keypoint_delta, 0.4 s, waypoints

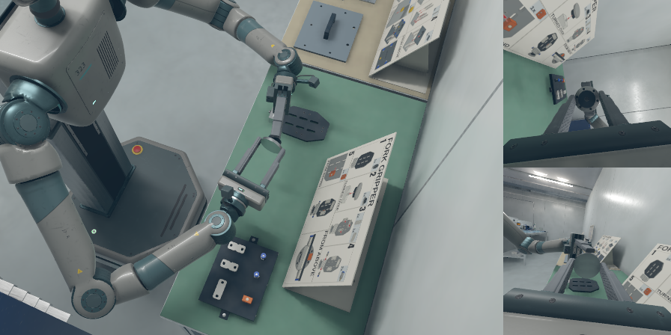R 40 1225 642, 50 -1 87, 87 0 -50, 61. L 55 1226 670, -17 0 -99, 0 -100 0, 56. Base. Camera 1415, -1 90 43, 100 1 0

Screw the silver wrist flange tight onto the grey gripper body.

R491498485507503495491501506 L504495552499496493508548510 B500500500
